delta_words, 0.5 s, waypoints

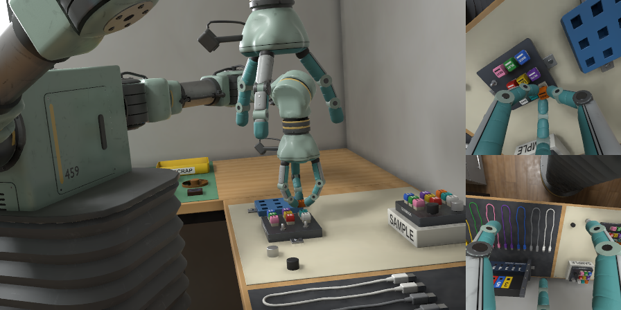R 58 88 726, 0 100 0, 37 0 93, 142, tips 0 -82 147, 71 41 147, -71 41 147. L 124 318 1126, 0 100 0, -7 0 100, 16, tips 0 15 146, 15 -8 147, -13 -8 146. Base. Camera 374, -2 18 98, 100 9 0

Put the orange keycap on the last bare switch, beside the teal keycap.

R right 0 tipaway 0 L right 1 down 14 ccw 3 close 15t500495497i492505496m507503497 B500500500
